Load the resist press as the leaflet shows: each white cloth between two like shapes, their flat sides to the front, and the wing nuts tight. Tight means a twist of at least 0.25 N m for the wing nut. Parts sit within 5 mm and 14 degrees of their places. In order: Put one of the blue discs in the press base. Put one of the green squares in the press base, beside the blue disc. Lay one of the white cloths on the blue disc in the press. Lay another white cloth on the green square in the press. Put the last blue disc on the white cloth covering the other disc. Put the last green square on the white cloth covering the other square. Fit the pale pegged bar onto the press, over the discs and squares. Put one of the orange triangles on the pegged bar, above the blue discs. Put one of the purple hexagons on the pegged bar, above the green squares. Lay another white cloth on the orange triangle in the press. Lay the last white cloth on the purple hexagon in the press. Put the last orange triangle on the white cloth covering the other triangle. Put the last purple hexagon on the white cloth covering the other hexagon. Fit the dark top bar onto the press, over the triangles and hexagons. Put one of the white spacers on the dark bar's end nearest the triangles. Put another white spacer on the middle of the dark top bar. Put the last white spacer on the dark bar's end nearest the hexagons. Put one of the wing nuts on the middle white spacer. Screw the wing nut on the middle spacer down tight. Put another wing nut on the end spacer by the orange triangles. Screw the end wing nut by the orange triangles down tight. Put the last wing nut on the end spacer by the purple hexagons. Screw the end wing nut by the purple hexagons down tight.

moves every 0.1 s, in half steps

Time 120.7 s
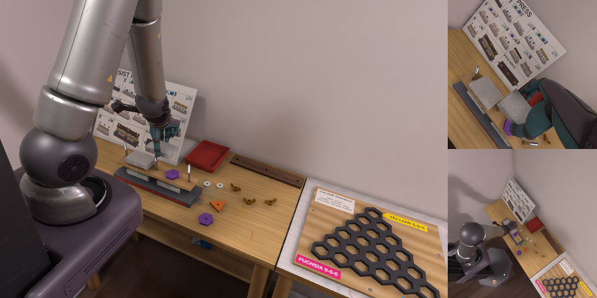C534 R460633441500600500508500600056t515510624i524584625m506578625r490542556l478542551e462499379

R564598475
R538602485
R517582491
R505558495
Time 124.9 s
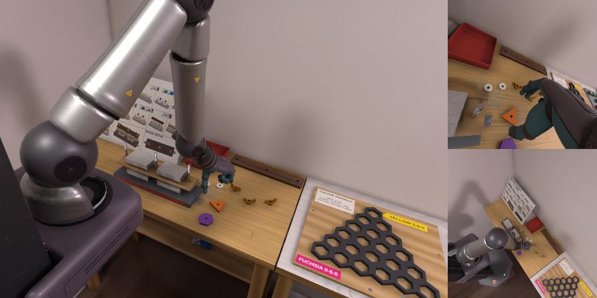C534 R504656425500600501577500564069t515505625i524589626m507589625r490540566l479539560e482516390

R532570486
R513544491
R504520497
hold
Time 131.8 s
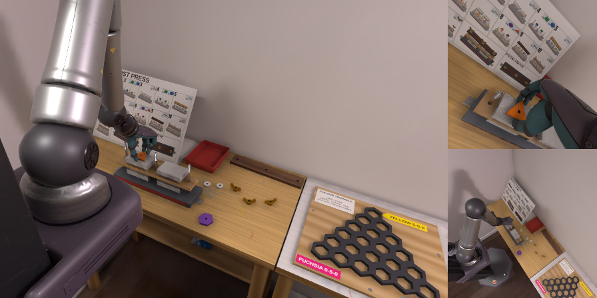C534 R439648452500600501544499590036t515519624i524570625m506571625r490542558l478542552e438510407

R503456493t500490500i500513500m500513500r500498503l500499502
R519426482t500493500i500510500m500510500r501497504l501497503
R539410468500498500500t500497500r500499506l500499503
R569422446500496500500l500500502
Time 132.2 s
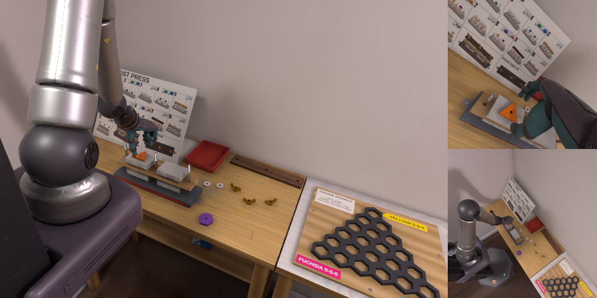C534 R440640451501600501544499590055t514511624i524581625m506582626r490540561l479539555e437503397

R594450427500494500500r500501503l500500502
R612478413500492500500r500500502
R617496408500490500500r500500502l500500502
R616502406500488500500
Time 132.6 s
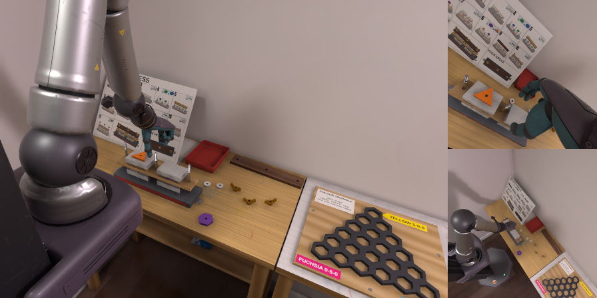C534 R457632438501600501541499591055t514512625i524582625m506582626r490540565l478539557e448497384

R614506407500488500500l500500502
R613506409500488500500
R613506409500488500500
R613510409500488500500l501500500
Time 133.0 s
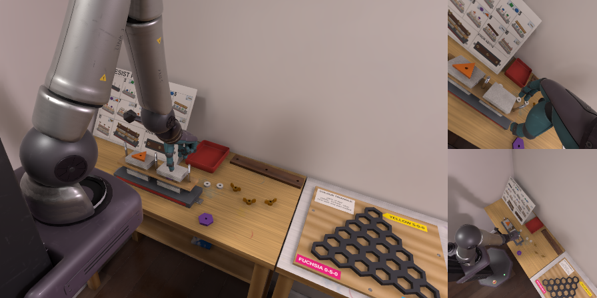C534 R472633426501600501535499594055t514512625i524582625m506582626r490540566l478539559e464498373

R614520407500490500500
R606546414500492500500
R591574425
R565604449500496500500
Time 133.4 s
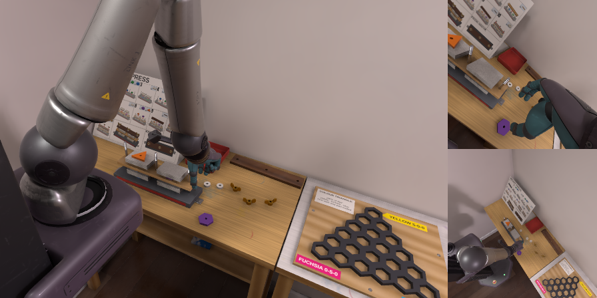C534 R490638412500600501530499595055t514512625i524582625m506582626r490540566l479540559e481504359

R538626466
R517624482
R506608491
R501572496
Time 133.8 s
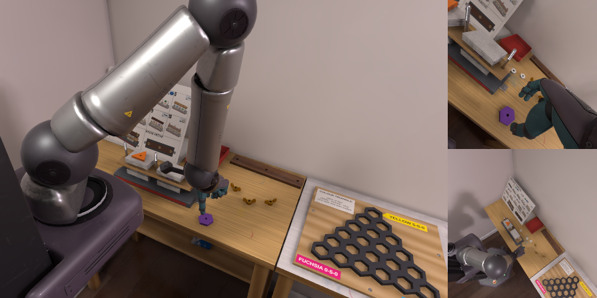C534 R497658407500600501529499596055t514512625i524582625m506582626r490540566l479540559e499520365

hold
R498514498
hold
R500500498
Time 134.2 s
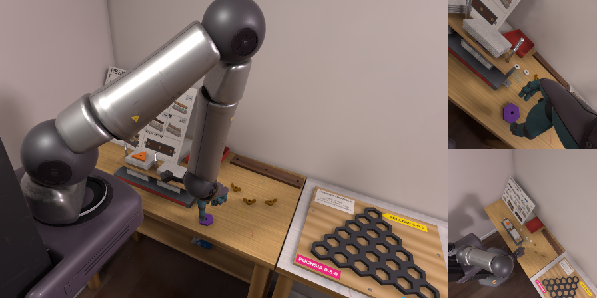C534 R497663407500600501529499596055t514512625i524582625m506582626r490540566l479540559e502525368

hold
R500508498
R498530498
R498548498
R498552498
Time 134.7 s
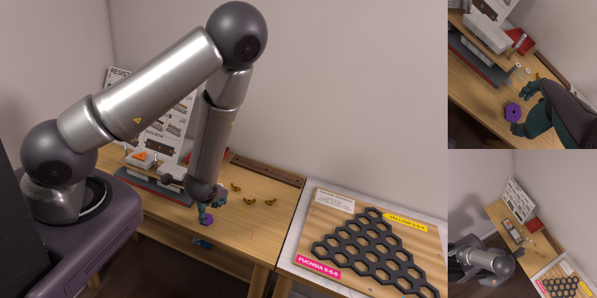C534 R497667407500600501529499596055t514512625i524582625m506582626r490540566l479540559e504529370

R498542500
hold
hold
hold
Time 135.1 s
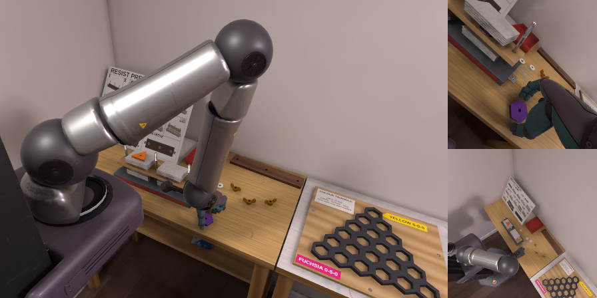C534 R497672407500600501529499596056t514511624i524582625m506582625r490540566l479540559e507534372

Rt501500500
R500502498
Rt501504500i500496500m500496500
Rt501512500i500488500m500488500
R500500498i500488500m500488500
Rt500511500i500494500m500495500
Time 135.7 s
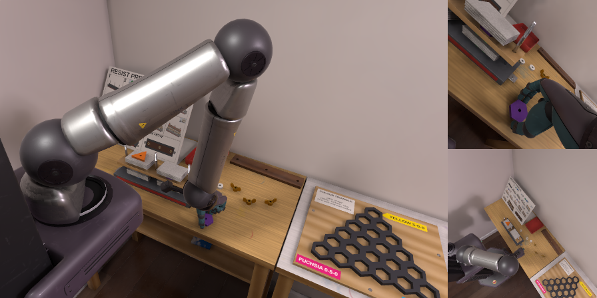C534 R497672407500600500529500596041t515516625i524572626m506573626r490540566l479540559e507534372

Rt500501500
Rt500505499i499498499m500498499r500500498l500500499
Rt500506499i499496499m500496499r500500497l500500497
Rt501509499i499495499m500495499r500500497
Rr500500497l501500498
